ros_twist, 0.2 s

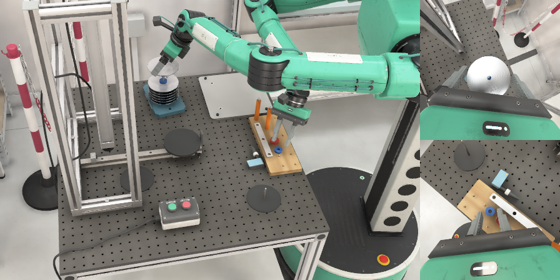R 385 141 55, 24 44 -87, 87 -49 0, 34. L 776 -93 165, 47 -17 -87, -33 -95 0, 104. Base. Camera 652 1314 1231, -2 -70 -71, -100 -1 4

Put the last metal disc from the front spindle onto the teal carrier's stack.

right_twist: {linear: {x: 0.000, y: 0.000, z: 0.000}, angular: {x: 0.00, y: 0.00, z: 0.00}}
right_gripper: {position: 0.034}
left_twist: {linear: {x: 0.011, y: -0.015, z: -0.029}, angular: {x: 0.01, y: 0.03, z: -0.04}}
left_gripper: {position: 0.097}
cmd_vel: {linear: {x: 0.000, y: 0.000}, angular: {z: 0.00}}
